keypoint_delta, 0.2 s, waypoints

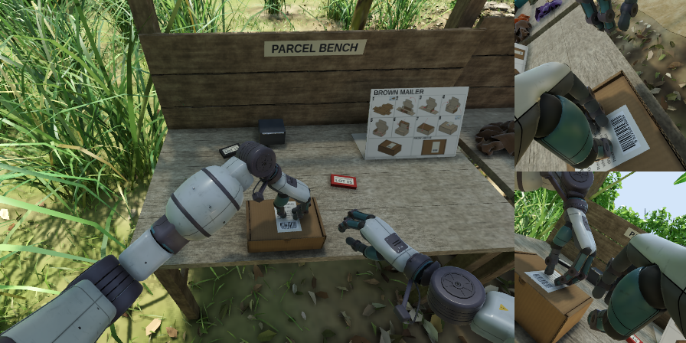R 253 612 353, -29 79 54, -37 -61 70, 18, tips 22 39 153, 29 77 154, 6 78 154. L 104 665 458, -4 100 0, -100 -4 -6, 18, tips 22 -39 153, 30 -78 155, 6 -77 155. Base. Head 0 46. Camera 765, 0 72 70, 100 0 0

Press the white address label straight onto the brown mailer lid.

R500499500t500500500i500500500m500500501 L500488494495500500504500500t500499500i500500500m500500500 B500500500 E499500
